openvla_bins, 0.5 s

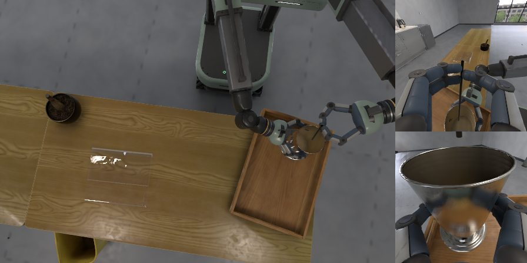R 387 38 988, 91 32 27, -29 95 -14, 90, tips 0 -54 146, 12 52 147, -12 54 147. L 333 -9 735, -93 26 26, -18 -94 27, 0, tips 0 10 129, 12 -7 130, -12 -7 130. Camera 1922, -2 -15 -99

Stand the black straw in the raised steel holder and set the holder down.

128 128 128 128 128 128 153 128 128 128 128 128 128 128 128 128 141 141 216 128 128 128 0 128 128 128 128 128 128 128 128 128
